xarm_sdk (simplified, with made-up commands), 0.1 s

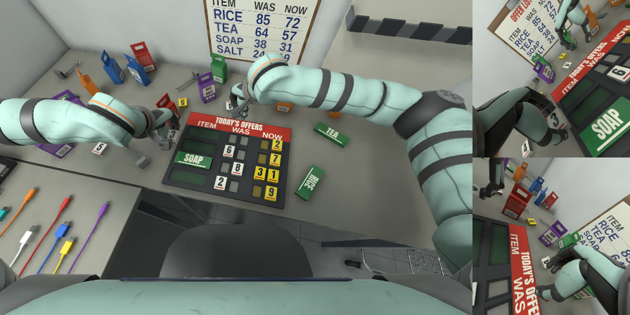R 505 -9 89, 0 0 -100, 89 46 0, 34, tips 13 16 105, 18 63 105, 3 63 105. L 421 176 89, 0 0 -100, -98 18 0, 32, tips 13 -14 104, 17 -59 105, 3 -60 105. Base. Head 0 54. Camera 143 1 502, 45 0 -89, 0 -100 0
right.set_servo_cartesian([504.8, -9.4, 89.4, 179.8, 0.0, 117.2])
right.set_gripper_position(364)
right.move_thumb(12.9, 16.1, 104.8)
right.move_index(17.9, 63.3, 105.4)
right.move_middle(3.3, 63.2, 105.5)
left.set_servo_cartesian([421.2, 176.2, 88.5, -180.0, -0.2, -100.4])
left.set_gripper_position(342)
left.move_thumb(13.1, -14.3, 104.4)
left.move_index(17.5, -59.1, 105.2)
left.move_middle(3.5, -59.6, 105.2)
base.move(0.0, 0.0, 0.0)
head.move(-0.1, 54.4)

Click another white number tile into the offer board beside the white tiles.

right.set_servo_cartesian([505.0, -9.0, 89.3, 179.8, 0.0, 117.2])
right.move_thumb(13.1, 15.8, 104.9)
right.move_middle(3.3, 63.0, 105.4)
left.set_servo_cartesian([421.4, 176.7, 88.3, -180.0, -0.1, -100.4])
left.set_gripper_position(189)
left.move_thumb(14.7, -36.4, 98.9)
left.move_index(16.9, -44.9, 101.9)
left.move_middle(3.7, -51.6, 102.9)
base.move(-0.9, 0.1, 2.7)
